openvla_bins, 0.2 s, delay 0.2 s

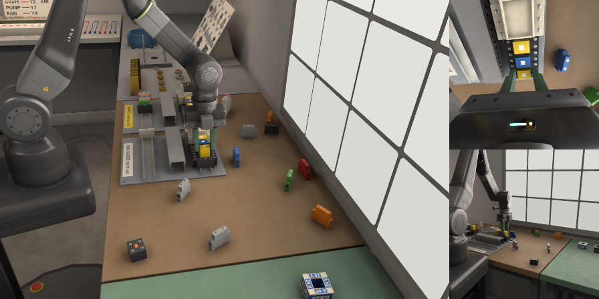R -58 -11 1078, -3 84 54, 98 -9 19, 35. Base. Camera 1494, 3 -84 -54

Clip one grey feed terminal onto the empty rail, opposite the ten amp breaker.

147 108 143 128 134 131 81 128 128 128
